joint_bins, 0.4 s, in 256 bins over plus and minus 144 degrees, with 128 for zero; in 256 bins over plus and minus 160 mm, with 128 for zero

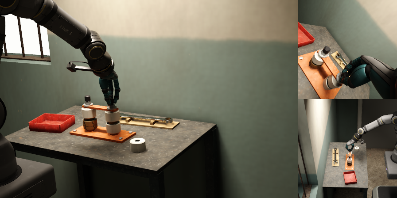R joints 24 10 12 117 32 20 -48, 502 -43 916, 0 0 -100, 99 16 0, 8, tips 14 29 104, 20 50 105, 4 50 105. Torso joints 493. Base. Camera -609 -860 1319, 82 50 -28, 51 -86 -6

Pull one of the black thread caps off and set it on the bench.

128 128 128 128 127 129 129 0 128 128 128 128 128 128 128 128 128 128 128 128 128
